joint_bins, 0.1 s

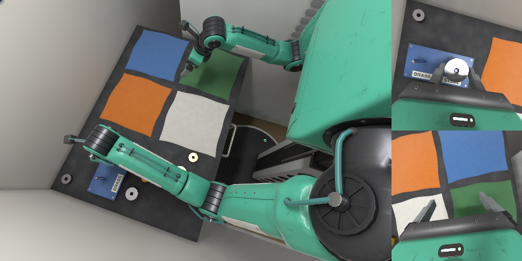R joints -2 10 -21 122 0 -92 23, 476 -165 949, 43 1 -90, 1 -100 -1, 110. L joints 16 8 -5 95 5 -87 11, 632 272 922, 38 4 -92, 10 -99 0, 58. Torso joints 828. Base. Camera 276 290 1606, 10 -28 -96, -94 -35 0

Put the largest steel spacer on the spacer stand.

128 128 128 128 128 128 128 255 128 128 128 125 128 131 128 110 128 128 128 128
